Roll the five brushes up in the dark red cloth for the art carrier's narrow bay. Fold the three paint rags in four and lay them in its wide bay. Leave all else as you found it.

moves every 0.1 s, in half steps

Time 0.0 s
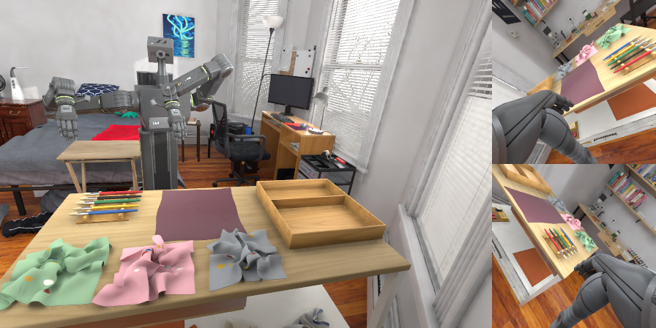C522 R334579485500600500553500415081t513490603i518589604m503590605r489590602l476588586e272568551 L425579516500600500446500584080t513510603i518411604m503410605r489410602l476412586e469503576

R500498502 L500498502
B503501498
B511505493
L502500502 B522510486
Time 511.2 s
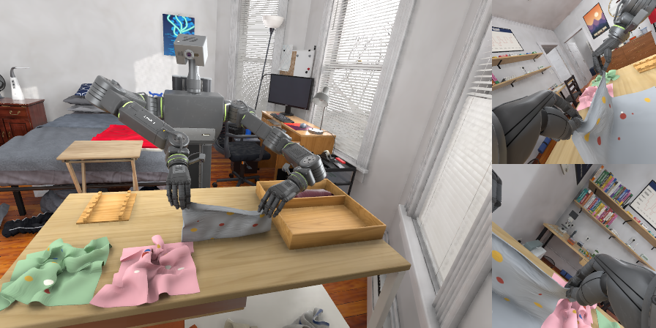C522 R466595396516593466524463410000t511536604i518542605m503539606r489539602l476540592e388531455 L523599404454588486559542570000t515456601i519449607m503462603r489462602l477460592e539570496

R496540511 L496538513
R495540515498500498500 L495538517
R492538522493500497500 L495536525
R491538530489500498500 L492534532
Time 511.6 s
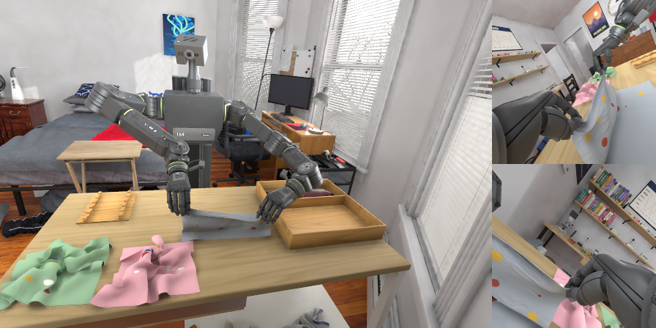C522 R466602399517592464523461411000t511536604i518542605m503539606r489539602l476540592e387536453 L522605406454588486559541570000t515456601i519449607m503462603r489462602l477460592e540574498

R490536536487500496500 L491532538e532528541
R489536539487500496500e484546493 L490530543
R487534539489500496500e480548493 L488526545
R485534541489500498500e483546495 L488522547
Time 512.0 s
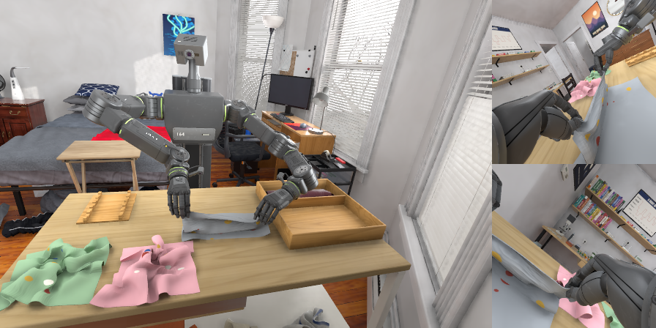C522 R464608404518589458523454414000t511536604i518542605m503539606r489539602l476540592e385542452 L520610412454588486558542570000t515456601i519449607m503462603r489462602l477460592e546578505

R486534545489500498500e493534497 L487520549
R486532547489500498500 L488520553
R487528549489500498500 L486516556
R486526547491500498500 L486512556
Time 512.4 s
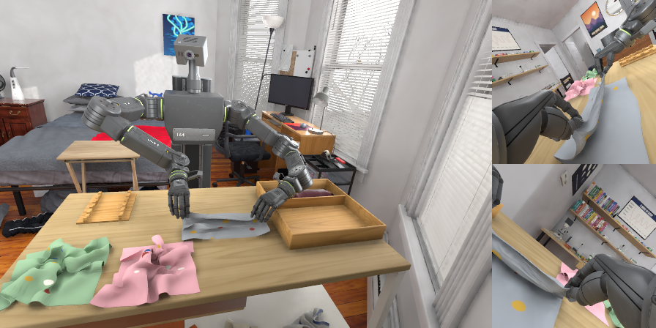C522 R462613412519586452522449417000t511536604i518542605m503539606r489539602l476540592e383547452 L519614420454588486558542570000t515456601i519449607m503462603r489462602l477460592e551582514

R484522548493500497500 L486508554
R486520547493500497500 L486506554
R486516547e502518500 L486504554
R488514545496500499500e504510499 L486502554
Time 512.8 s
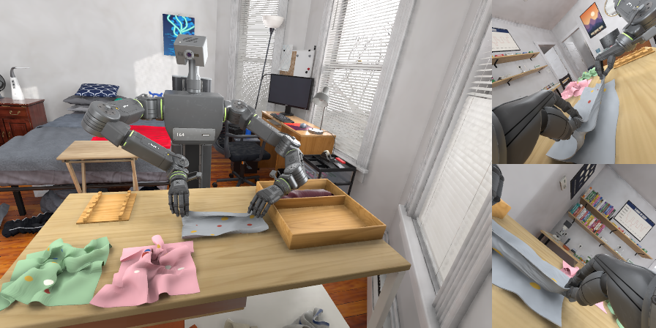C522 R460616419521584449521446419000t511536604i518542605m503539606r489539602l476540592e382551452 L516615429454588486558541570000t515456601i519449607m503462603r489462602l477460592e556583523

R489510539 L488500545
R491508528496500501500 L490500534
R493504518498500500500 L494498521
hold
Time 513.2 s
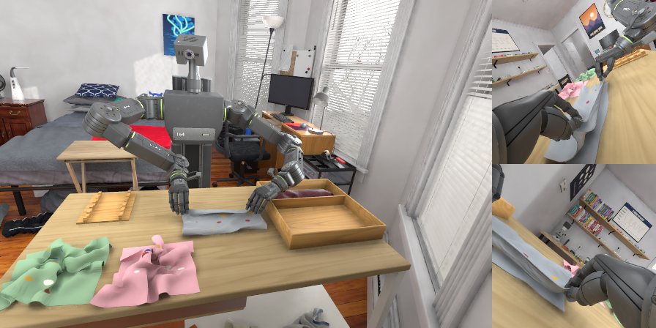C522 R459617423521583448521444420000t511536604i518542605m503539606r489539602l476540592e383553452 L515616434454588486558542570000t515456601i519449607m503462603r489462602l477460592e558583528

hold
hold
hold
R501484496 L501482492
R502468489502500500500 L503464481
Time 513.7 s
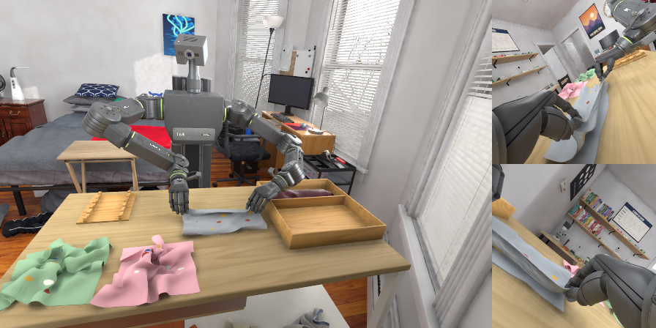C522 R459616423521583448521445420000t511536604i518542605m503539606r489539602l476540592e383553452 L515614434454588486558542570000t515456601i519449607m503462603r489462602l477460592e558583528

R506442477504500501500 L507440462
R508426466508500501500e489444506 L511424449
R510420457509500502500 L513422439e480466437
R514426453511500502500 L514432434e473466432
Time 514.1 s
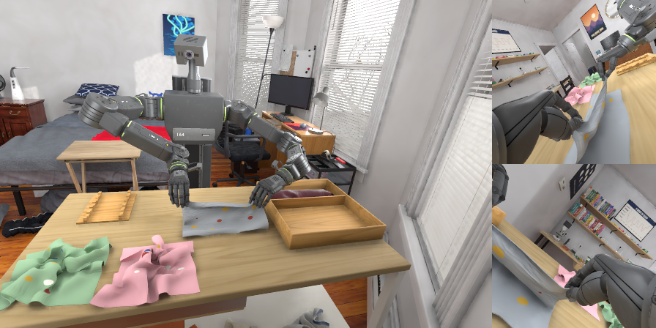C522 R461606418520585452522448417000t511536604i518542605m503539606r489539602l476540592e381545452 L517603425454588487559542570000t515456601i519449607m503462603r489462602l477460592e557579521

R514440444511500504500 L515454430e464470425
R517454436513500504500 L517474426
R517466428515500503500 L518486421
R518474423517500503500 L518492421
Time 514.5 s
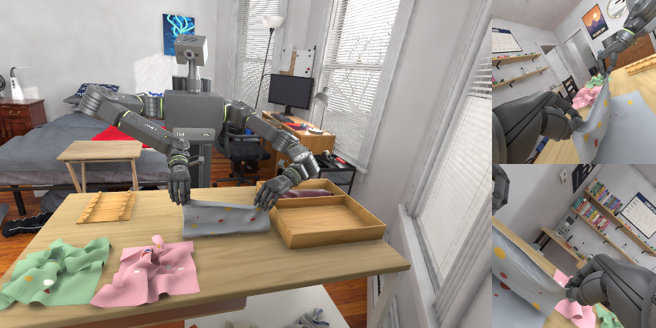C522 R464598407518589459523455413000t511536604i518542605m503539606r489539602l476540592e382538453 L520599413454588487559542570000t515456601i519449607m503462603r489462602l477460592e550575508

R516480432515500503500 L514494434
R512486447511500502500e524490500 L509498451
R507502472 L503510475
R501520494498500498500 L499524496
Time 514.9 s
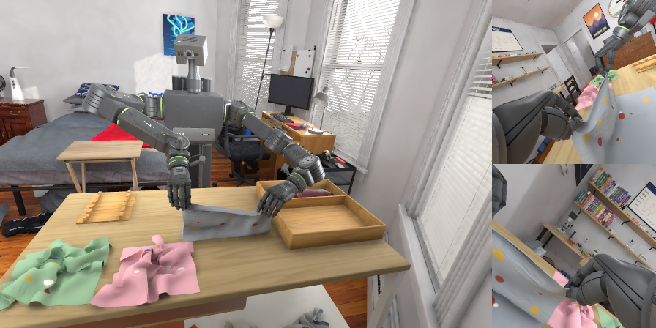C522 R466597399517592464523461411000t511536604i518542605m503539606r489539602l476540592e385536453 L522599404454588486559542569000t515456601i519449607m503462603r489462602l477460592e540571497

R496542511493500497500 L496538513
R492554522489500498500 L496548521
R490558534487500498500 L494546532
R486556545487500498500e493540495 L489542541
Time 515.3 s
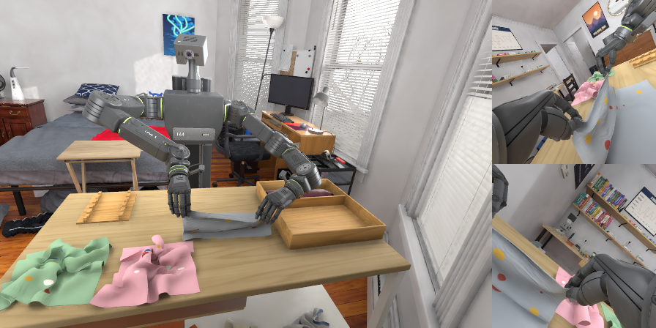C522 R465606402518590459523456413000t511536604i518542605m503539606r489539602l476540592e385542452 L521607407454588486559541570000t515456601i519449607m503462603r489462602l477460592e541575500

R484548554487500496500e495534497 L487534551
R483542560489500496500 L486526556
R484536558489500496500 L486520556e539520554
R486530556489500496500 L487514551
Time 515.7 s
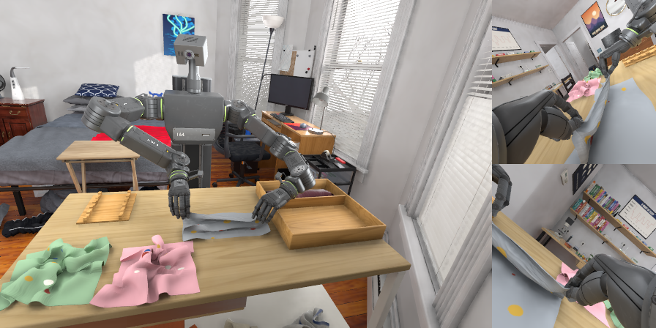C522 R463613411519586453522450416000t511536604i518542605m503539606r489539602l476540592e383548452 L519612416454588486558542570000t515456601i519449607m503462603r489462602l477460592e548581509

R487524549489500498500 L488510545500500500500
R486520545491500498500 L491508540
R489514537494500499500 L492506534
R491510528494500499500 L495502525
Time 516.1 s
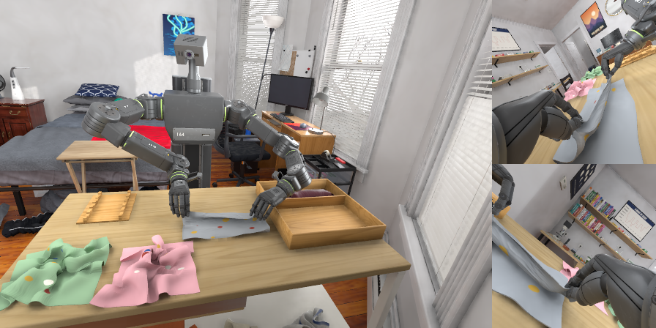C522 R461616418521584449521446419000t511536604i518542605m503539606r489539602l476540592e383552452 L518614422455588486558541570000t515456601i519449607m503462603r489462602l477460592e553582516

L497500515
hold
hold
L498498502
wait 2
Lt503476483i497527488m501503497r500498500l499498501
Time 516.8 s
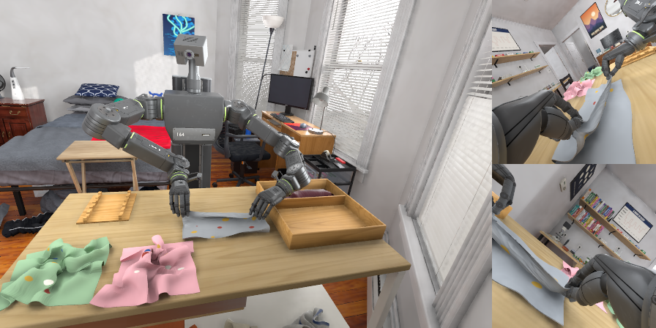C522 R461616419520583448521444420000t511536604i518542605m503539606r489539602l476540592e383553452 L518614423454588486558542570000t515456601i519449607m503462603r489462602l477460592e553583518

Lt500494496i498512495m501493501r500493500l498493501
L499498504t498519503i499494499m500482503r500480501l498479501
Lt498528504i499487499m499478503r500476501l500478499
Lt497532504i499488498m501479502r500483500
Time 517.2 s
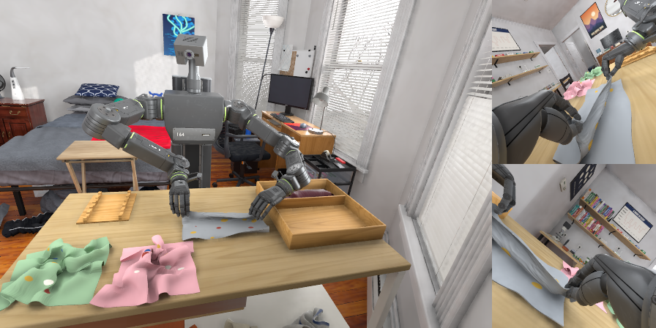C522 R461616419520583448521444420000t511536604i518541605m503539606r489539602l476540592e383553452 L518614423454588486558542570010t514469603i518444606m502448605r489444603l475443593e554583518

Lt498520501m502486500l502493499
Lt500506500i500498499m501495500r500498499
Lt500499500i500501500m500500499
Lt500497500m500502500
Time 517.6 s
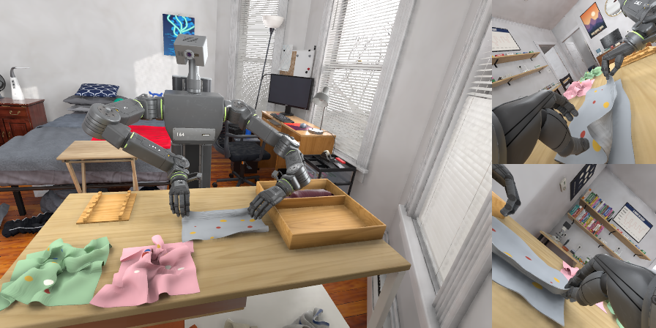C522 R461616419520583448521444420000t511536604i518541605m503539606r489539602l476540592e383553452 L518614423454588486559542570037t512486605i518436605m503436605r489437602l477435592e554583518

L498498502t500498500
L499498506
L499498508
L498498513
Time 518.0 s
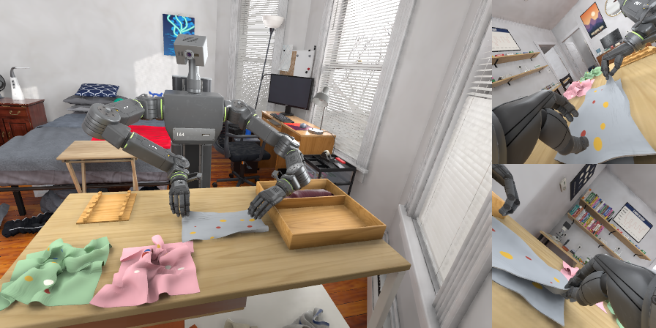C522 R461616419520583448521444420000t511536604i518541605m503539606r489539602l476540592e383553452 L518614424454588486558542570034t513484604i518437605m504437605r489437602l477435592e554583519

L497498515
L497496517
L497496519
L497496519
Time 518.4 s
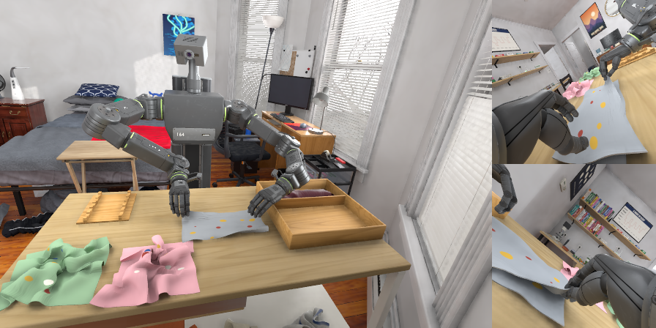C522 R461616419520583448521444420000t511536604i518541605m503539606r489539602l476540592e383553452 L518613426454588486558542570034t513484604i518437605m504437605r489437602l477435592e555583521

L497496519
L497498515
L498498513
L498498509
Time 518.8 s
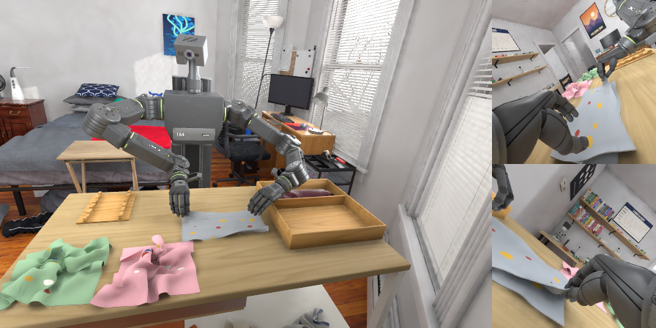C522 R461616419520583448521444420000t511536604i518541605m503539606r489539602l476540592e383553452 L518613429454588486558542570034t513484604i518437605m504437605r489437602l477435592e556583523

hold
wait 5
L496498501
hold
hold
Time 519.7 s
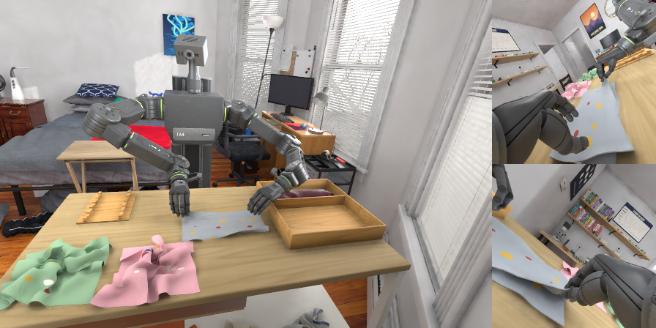C522 R461616419520583448521444420000t511536604i518541605m503539606r489539602l476540592e383553452 L517613429454588486558542570034t513484604i518437605m504437605r489437602l477435592e557583524

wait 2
R497500505t507533479i497481490m501491494r500502500l500502500
R495502507t504515492i499497498m500504498r499510501l498509501
R492504512t501490500i500514501m500519502r499519501l499517501e500498498
R492504514t501481501i500518501m500519501r500517500l501522500
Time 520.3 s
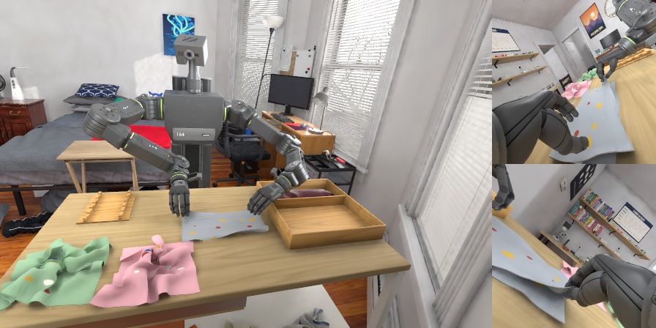C522 R460617420520583448521444420000t511537603i518546606m503545605r488548603l475549593e382554452 L517613429454588486559542570034t513484604i518437605m504437605r489437602l477435592e557583524

R492502512t502476501i499519499m500515499l502515499
R492500512t500486501i499511499m500509499r501508499
R492498510t500495500i499503499m500504499
R492498510i500499500m500502500
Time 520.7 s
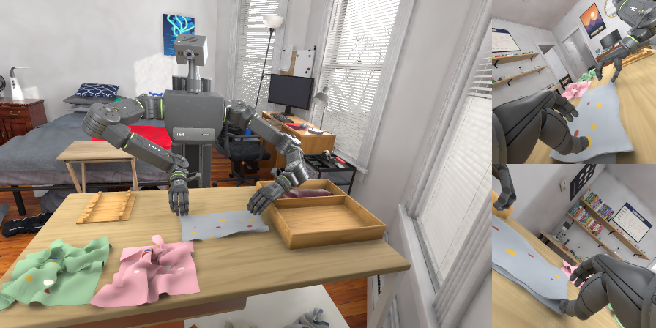C522 R459617421521583448521444420034t513516604i517563605m503561605r489561602l477563592e382553452 L517613429454588486558542570034t513484604i518437605m504437605r489437602l477435592e557583524

R494498509t500501500r500501500
R493498507
R495498507
R495496507
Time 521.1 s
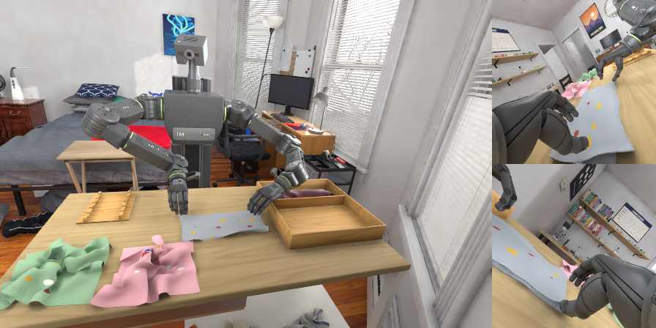C522 R458617423520583448521444420032t513517604i518562605m503562605r489562602l477563592e381553452 L517613429454588486558542570034t513484604i518437605m504437605r489437602l477435592e557583524

hold
R497498505
hold
hold
R496494501502498500500t500502500i500498500r500498500l500498500 L496496499500502498500t500499500r500503500l500503500
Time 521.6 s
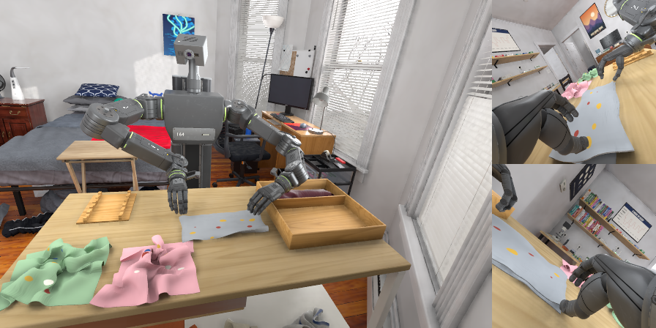C522 R458617423520583448521444420032t513517604i518562605m503562605r489562602l477563592e381553452 L517613429454588486559542570034t513484604i518437605m504437605r489437602l477435592e557583524

R494486501t501509499i500495499m500498500 L491492498501504496500t501490498i500504499m500502499
R492476499504498501500t500502500i500498500m500499500 L482488493501508492500t500498500i500501500m500502500l500501500
R489472498507498503500t500509498i500495499m500497499 L476484490502510487500t500494499i500503500m500502500l500501500
R489468498509498504500t499497500i500501500m500499500e485466505 L469480487503514483500t501484496i500508499m500505499
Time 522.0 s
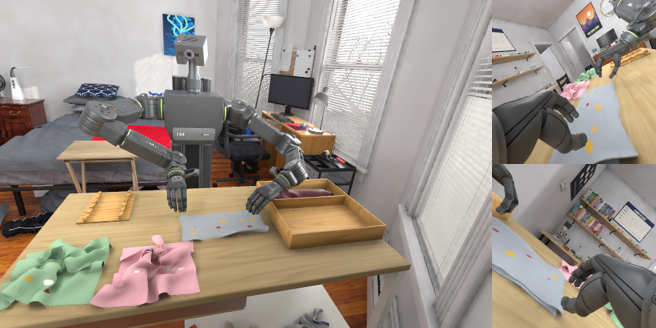C522 R457614423520584450522446419024t513522604i518558605m503560605r489560602l477562592e379551452 L515612428457590488562539568027t513479604i518439605m504439605r489440602l477438592e556581521

R487470496509496504500i500502500e481462506 L467480486503516481500t500500501i500500501m499500500
R485474495509494506500t500495501 L463482487503518481500t500506502i500499501m500500501
R478478490509492506500 L465486486501516482500t499510502m500499501
R473482485511490506500 L463492487501516484500
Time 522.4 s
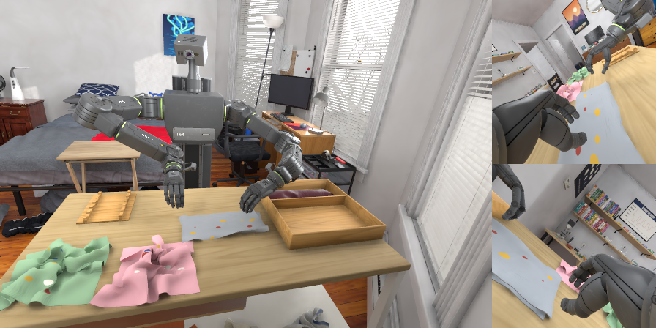C522 R455610422519587455527451417028t513519604i518559605m503560605r489560602l477562592e375545453 L510609425466594493572531562026t513479605i518441606m504440605r489440602l477438592e553578514

R465482478511490506500 L463494487501514486500
R460484471511488506500e439482520 L461496487501516486500t500501500
R455484464512486508500e433492523 L459498487499516486500
R450486460512484508500e432498527 L457498486499516486500
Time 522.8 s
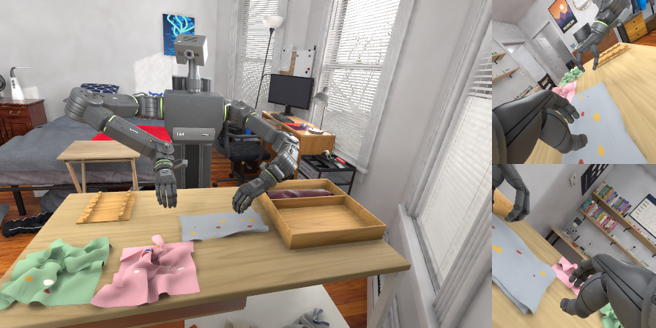C522 R449608418518591462534458416028t513519604i518560605m503560605r489560602l477562592e366542456 L504609423473596497580524555027t513481604i518441606m504440605r489440602l477438592e549576508

R447486457512482510500e434500529 L457500486497516486500e470486461
R447486455512480510500e446496526 L457500486497516486500
R447486455514480510500e452492525 L455498486497516486500
R449488457512480508500e465490521 L455500486498516488500
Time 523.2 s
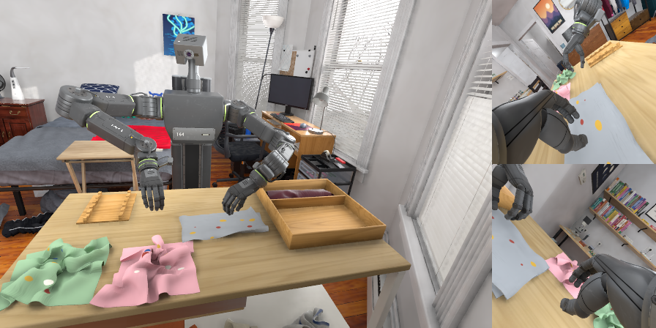C522 R441606410516594471545467417028t513519604i518560605m503560605r489560602l477562592e356541461 L498609420480598498586518548027t513481605i518441606m504440605r489440602l477438592e545574502

R452490458512480508500e473492517 L453500486498516488500
R456492461510480508500e480490514 L453502486498514488500
R461494465510480508500e491488508 L453502486498514488500
R464496468510480508500e499484504 L455502486498514488500
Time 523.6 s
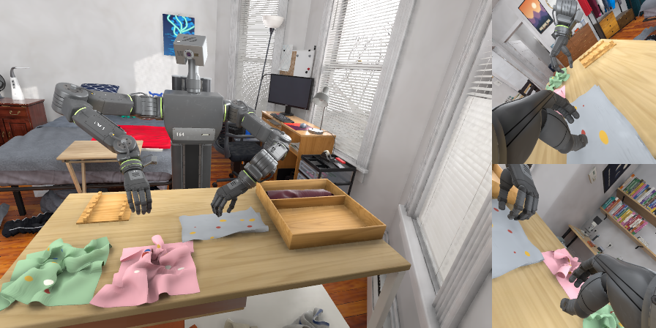C522 R433605404515597479556474421028t513519604i518560605m503560605r489560602l477562592e351539464 L490610418487599498591513540027t513481605i518441606m504440605r489440602l477438592e539573497

R468498469510480508500e506480501 L455500488498514490500
R468500471510480508500e514478497 L455502490498512490500
R470500471510478508500e515484495 L455502490499510492500
R470502471508478509500e511504492 L457502490499510492500
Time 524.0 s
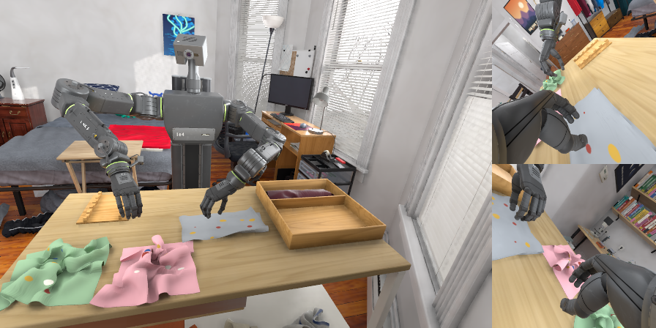C522 R427605399512598486566482427028t513519604i518560605m503560605r489560602l477562592e352536464 L483610415493600498594508533027t513481605i518441606m504440605r489440602l477438592e532571492

R473502473508476509500e502528491 L457502490499508494500
R475504474508478509500e500544490 L458504492501508494500
R478506478508478509500 L458506492501506494500
R480506481507480507500 L458508492501506494500
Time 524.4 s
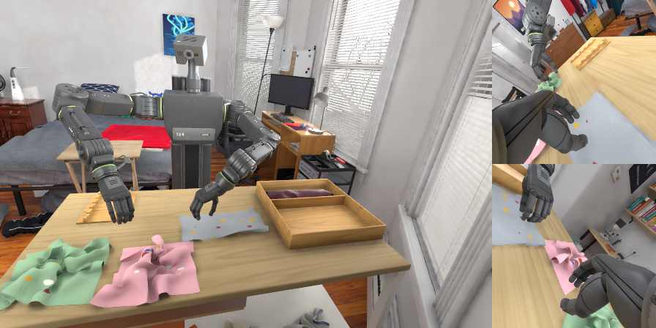C522 R423606394508599492575489435028t513519604i518560605m503560605r489560602l477562592e352541463 L476611413496600499596504528027t513481605i518441606m504440605r489440602l477438592e526570488

R483504485505482507500 L460510491501504494500
R488502490503486506500 L466510494501504494500
R493500493503490504500 L475508497
R496500499 L486504501
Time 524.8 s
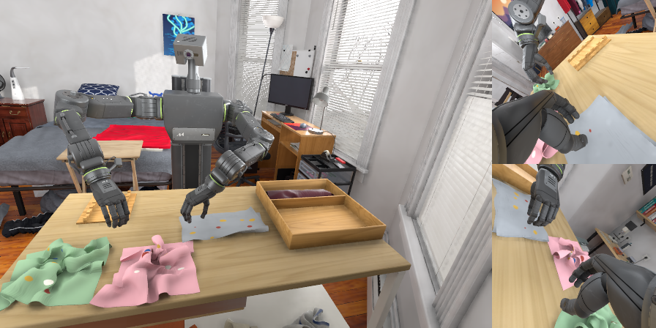C522 R420607391506600496581493442028t513519604i518560605m503560605r489560602l477562592e353545462 L470613412500600500597500526027t513481605i518441606m504440605r489440602l477438592e519570485

hold
hold
hold
L500498502
hold
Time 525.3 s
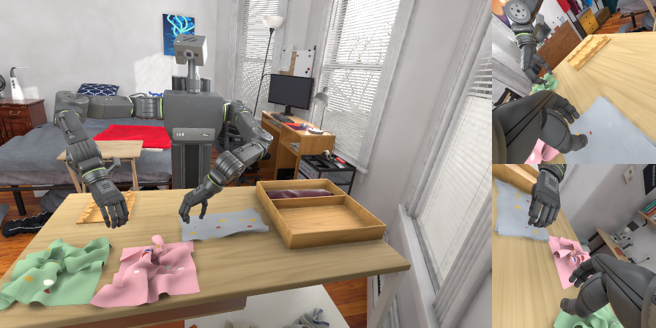C522 R420607391506600496581493442028t513519604i518560605m503560605r489560602l477562592e353546462 L469613412500600500597500526027t513481605i518441606m504440605r489440602l477438592e519570485

R502498502
R505498503
hold
R503498504
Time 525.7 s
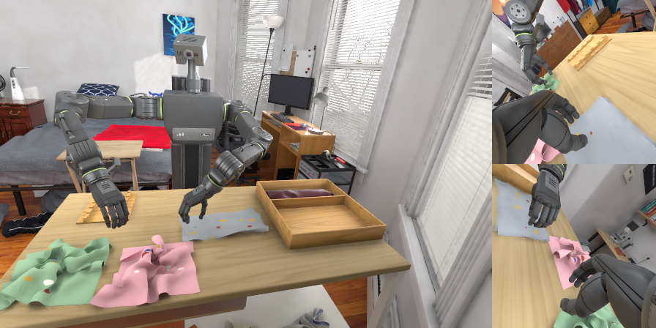C522 R420607391506600496581493442028t513519604i518560605m503560605r489560602l477562592e353546462 L469613411500600500597500526027t513481605i518441606m504440605r489440602l477438592e518570484

hold
hold
L501502504t500502500i500498500m500499500r500499500l500498500
L499508504
L494516503
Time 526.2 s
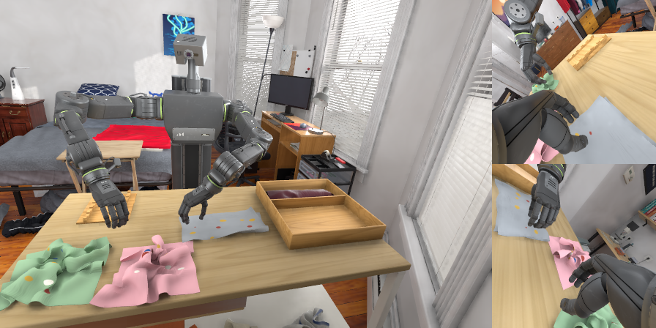C522 R420607391506600496581493442028t513519604i518560605m503560605r489560602l477562592e353546462 L469614412500600500597500526030t512482605i518439606m504439605r489439602l477437592e518570485

L490522502m500499500
L490524502
L490524502
L493520503
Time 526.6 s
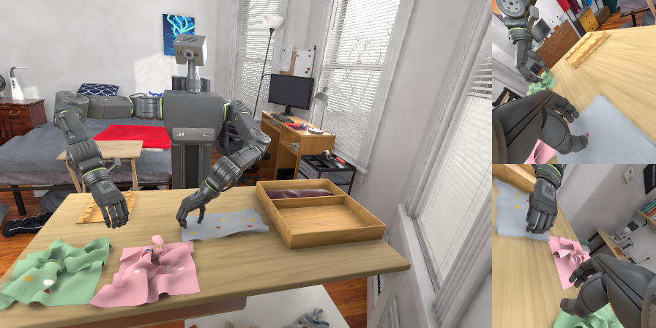C522 R420607391506600496581493442028t513519604i518560605m503560605r489560602l477562592e353546462 L467618411500600500597500526031t512483605i518439606m504439605r489439602l477437592e517572484

L493516503
hold
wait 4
L503500504
L505498505
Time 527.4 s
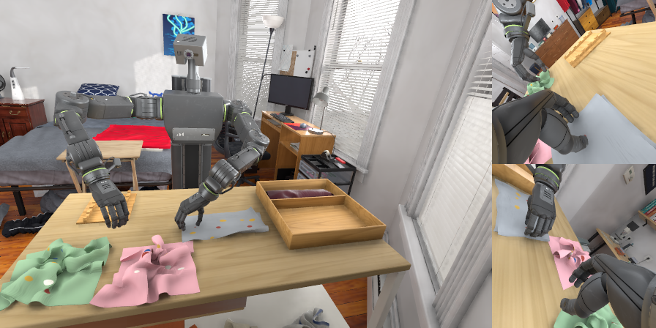C522 R420607391506600496581493442028t513519604i518560605m503560605r489560602l477562592e353546462 L466620411500600500597500526031t512483605i518439606m504439605r489439602l477437592e516573484

hold
hold
hold
hold
L500502502
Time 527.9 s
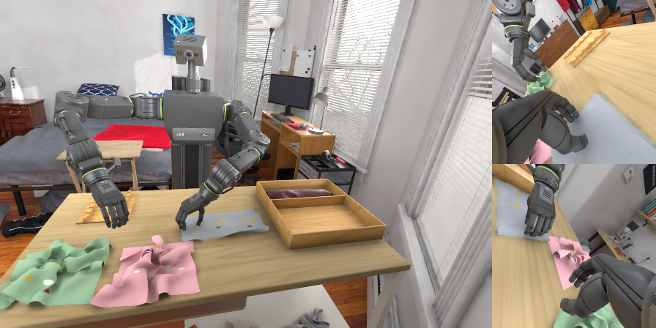C522 R420607391506600496581493442028t513519604i518560605m503560605r489560602l477562592e353546462 L467620412500600500597500526031t512483605i518439606m504439605r489439602l477437592e516573484

L501504504
L501508504
L501510504
hold
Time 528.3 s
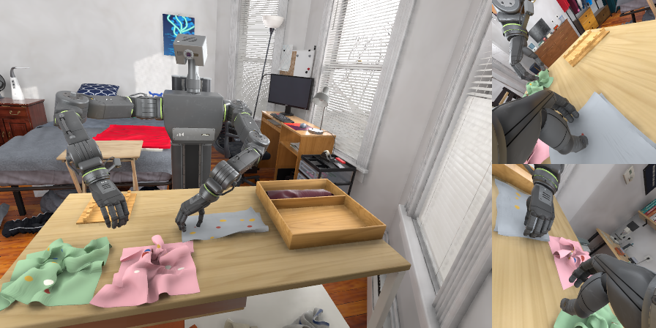C522 R420607391506600496581493442028t513519604i518560605m503560605r489560602l477562592e353546462 L466621412500600500597500526031t512483605i518439606m504439605r489439602l477437592e516574485

hold
L503502504
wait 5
L503504504t500495500i500506500m500505500r500505500l500504500
hold
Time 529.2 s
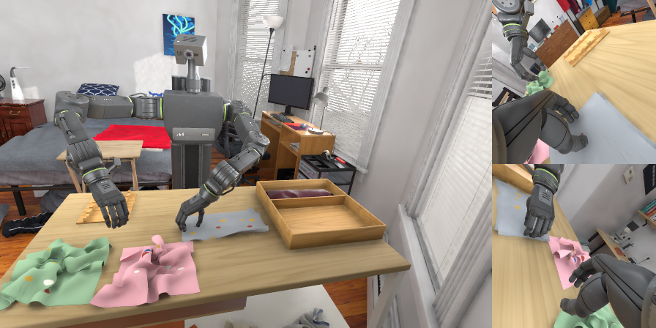C522 R420607391506600496581493442028t513519604i518560605m503560605r489560602l477562592e353546462 L466621412499600500597501526027t512481605i518441606m504441605r489441602l477439592e516574485

Lt500495500i500506500m500505500r500506500l500504500
Lt501493499i500505499m500502500r500505500l500506500
Lt502478493i499512496m500506498r500506500l500507500
L502502502t504467485i499519493m500509496l500506500
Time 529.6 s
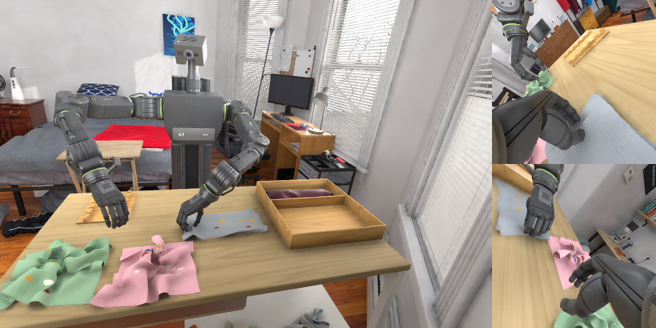C522 R420607391506600496581493442028t513519604i518560605m503560605r489560602l477562592e353546461 L466622412499600500597501526006t514468602i517450604m504446604r489448602l477446592e516574485

L502502502t503474488i499515495m500508497r500503500l500504500
L500502502t501488494i500510497m500504499r500503500l500503500
Lt501494498i500507498m500501501l500503500
Lt500498500i501506499r500503500l500503500
Lt500501501i500504500m500500501
L503504504t499502502i500503500r501503500l500502500
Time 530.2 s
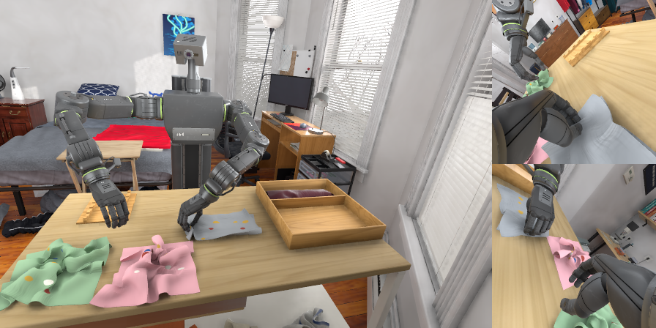C522 R420607391506600496581493442028t513519604i518560605m503560605r489560602l477562592e353546462 L466622411500600500597501526001t514465602i518451605m503450604r489452603l477451592e515574484

Lt499503502i500502500l500502500
Lt499503501r500503499
Lm500500501l500502500
Lt499502501
Lt499502501
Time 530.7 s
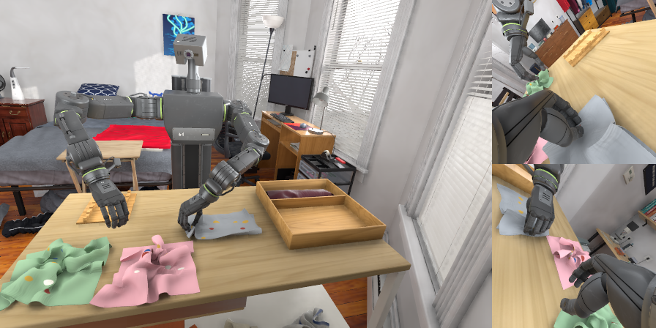C522 R420607391506600496581493442028t513519604i518560605m503560605r489560602l477562592e353546461 L466622411499600500597501526003t513468603i517453605m503451605r489455602l477454592e516574484

Lt499502501i500500501
Lr500502500l500501500
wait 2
Ll500501500
L502498502500500500500t499502501i500499500r501500500l499499500
L503496504t499510501i500491501m500491501r500490501l498490502
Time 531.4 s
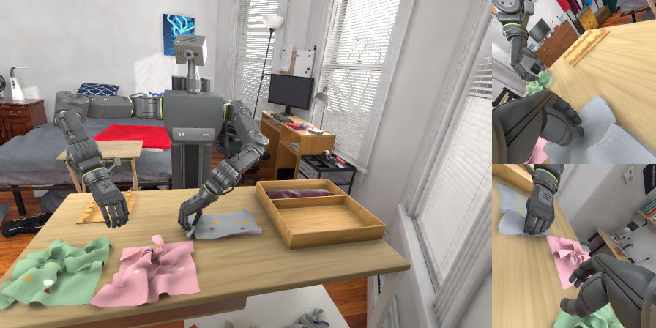C522 R420607391506600496581493442028t513519604i518560605m503560605r489560602l477562592e353546461 L466621411499600500597501526004t513469604i517453605m503451605r489456602l477455592e516574484

L503492504t499520501i500480501m500485501r500477501l498477502
L503488504t500523500i500476500m500482500r500474500l501473499
L503486504t500519499i500479498m500483499l502484498
L503488504i500489498r501490499l502491498
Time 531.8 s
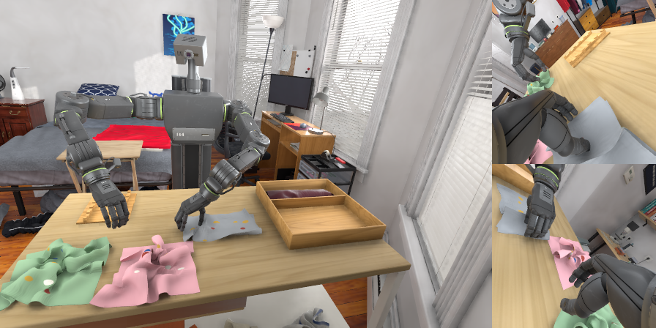C522 R420607391506600496581493442028t513519604i518560605m503560605r489560602l477562592e353546462 L467620411499600500597501526048t513491605i517429606m503432605r489430603l477430593e516573485

L503490504t500504500i500497500m500495500r500496499
hold
Lt500499500i500502500
L503496504
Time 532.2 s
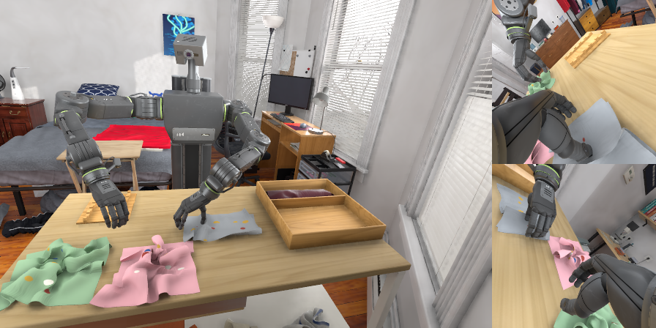C522 R420607391506600496581493442028t513519604i518560605m503560605r489560602l477562592e353546462 L467619411499600500597501526055t512495605i517427605m503427605r489426602l477426592e517573485

hold
hold
L502498502
L502498502
hold
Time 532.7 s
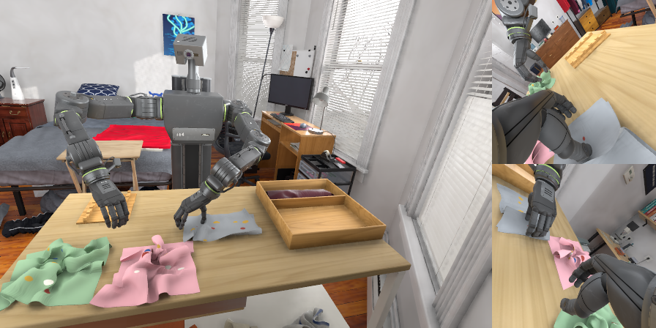C522 R420607391506600496581493442028t513519604i518560605m503560605r489560602l477562592e353546462 L467619411499600500597501526054t513494604i517427605m503427605r489426602l477426592e517573485

hold
L505494505t500501500i500499500m500499500r500499500l500498499
L507490505t500504500i500496500m500496500r500497500l500496498
L511486506
L513486506
